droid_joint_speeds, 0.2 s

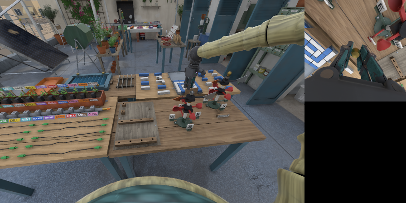R joints 132 29 31 89 -48 -62 -12, 828 -265 217, 1 1 -100, -67 74 0, 22. Torso joints 606. Base. Camera 135 0 676, 75 0 -66, 1 -100 0

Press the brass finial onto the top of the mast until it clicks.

[0.38, 0.22, 0.19, 0.45, -0.14, -0.26, -0.76, 0.88, -0.001, 0.000, 0.000, 0.00]
